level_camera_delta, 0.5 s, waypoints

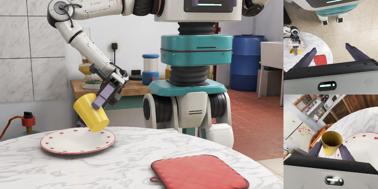R -145 241 858, -24 22 -95, -57 76 31, 67. L 237 -71 1080, 0 100 0, 96 0 27, 128. Camera 348, 0 21 98, 100 0 0

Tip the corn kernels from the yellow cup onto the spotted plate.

R461509494497538473495 L500500500
